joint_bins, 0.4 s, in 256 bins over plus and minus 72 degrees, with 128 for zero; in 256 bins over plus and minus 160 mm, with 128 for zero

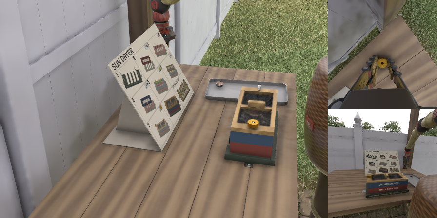R joints 38 61 15 47 0 57 21, 659 -491 22, 0 0 -100, -86 -52 0, 28. Torso joints 288. Camera 737 1114 672, -4 -88 -47, -100 6 -2

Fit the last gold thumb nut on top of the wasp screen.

128 128 128 128 128 128 128 43 128
